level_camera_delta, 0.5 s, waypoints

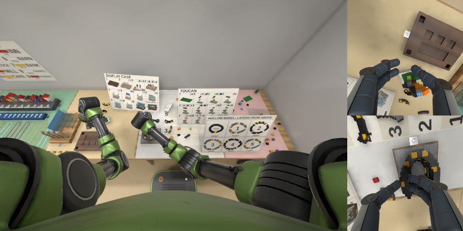R -175 774 364, 0 100 -2, -7 -2 -100, 14, tips 0 -17 146, 12 15 146, -12 14 147. L -512 722 351, 1 100 0, -96 1 -27, 23, tips 0 21 145, 12 -19 146, -12 -20 147. Base. Head 0 59. Camera 854, 0 86 51, 100 0 0

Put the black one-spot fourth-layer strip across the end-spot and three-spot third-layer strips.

R501511499500500500487t500505498i500497499m500496499 L500500500500500500499t500501500i500499500m500500500 B500500500
